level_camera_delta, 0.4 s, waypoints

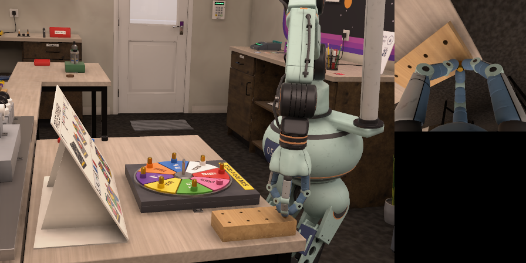R 223 443 1022, 0 100 0, 69 0 -73, 7, tips 0 -12 146, 10 6 146, -10 6 146. Base. Camera 500, 1 26 97, 100 -5 0

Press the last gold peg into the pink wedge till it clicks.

R491449513500499500493t500513493i483490489m517491489 B499500500
